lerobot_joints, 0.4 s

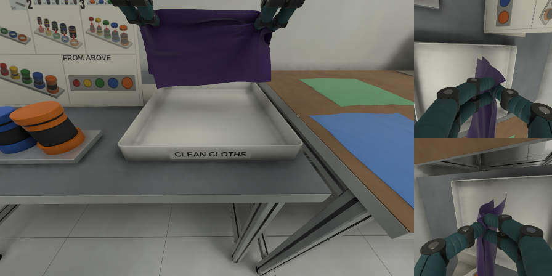R joints 95 54 -58 121 70 -98 -96, 484 -95 200, 43 1 -90, -90 -1 -43, 0, tips 0 -7 143, 12 9 146, -12 7 144. L joints 99 56 -64 123 -108 94 88, 474 96 197, 43 0 -90, 90 0 43, 0, tips 0 20 143, 12 7 143, -12 7 143. Torso joints 446. Base. Head 0 40. Camera 190 0 196, 77 0 -64, 0 -100 0
{"right_j1.pos": 94.6, "right_j2.pos": 53.5, "right_j3.pos": -57.9, "right_j4.pos": 121.0, "right_j5.pos": 69.7, "right_j6.pos": -97.7, "right_j7.pos": -96.3, "right_grip.pos": 0, "right_thumb_x.pos": 0.0, "right_thumb_y.pos": -7.0, "right_thumb_z.pos": 142.9, "right_index_x.pos": 11.5, "right_index_y.pos": 9.0, "right_index_z.pos": 145.6, "right_middle_x.pos": -11.5, "right_middle_y.pos": 6.5, "right_middle_z.pos": 144.4, "left_j1.pos": 99.1, "left_j2.pos": 55.6, "left_j3.pos": -63.8, "left_j4.pos": 122.9, "left_j5.pos": -107.8, "left_j6.pos": 94.3, "left_j7.pos": 87.7, "left_grip.pos": 0, "left_thumb_x.pos": 0.0, "left_thumb_y.pos": 19.7, "left_thumb_z.pos": 143.2, "left_index_x.pos": 11.5, "left_index_y.pos": 6.8, "left_index_z.pos": 142.8, "left_middle_x.pos": -11.5, "left_middle_y.pos": 6.8, "left_middle_z.pos": 143.2, "t1.pos": 446.4, "forward.pos": 0.0, "left.pos": 0.0, "turn_left.pos": 0.0, "pan.pos": 0.1, "tilt.pos": 40.1}

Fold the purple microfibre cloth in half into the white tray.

{"right_j1.pos": 94.6, "right_j2.pos": 53.1, "right_j3.pos": -58.4, "right_j4.pos": 116.7, "right_j5.pos": 68.4, "right_j6.pos": -96.0, "right_j7.pos": -99.9, "right_grip.pos": 0, "right_thumb_x.pos": 0.0, "right_thumb_y.pos": 1.9, "right_thumb_z.pos": 138.7, "right_index_x.pos": 11.5, "right_index_y.pos": -0.8, "right_index_z.pos": 141.6, "right_middle_x.pos": -11.5, "right_middle_y.pos": -0.3, "right_middle_z.pos": 141.4, "left_j1.pos": 98.9, "left_j2.pos": 54.9, "left_j3.pos": -64.2, "left_j4.pos": 118.7, "left_j5.pos": -109.3, "left_j6.pos": 92.8, "left_j7.pos": 84.3, "left_grip.pos": 0, "left_thumb_x.pos": 0.0, "left_thumb_y.pos": 12.7, "left_thumb_z.pos": 141.0, "left_index_x.pos": 11.5, "left_index_y.pos": 10.9, "left_index_z.pos": 140.6, "left_middle_x.pos": -11.5, "left_middle_y.pos": 11.0, "left_middle_z.pos": 141.0, "t1.pos": 446.4, "forward.pos": 0.0, "left.pos": 0.1, "turn_left.pos": 0.0, "pan.pos": 0.1, "tilt.pos": 40.1}
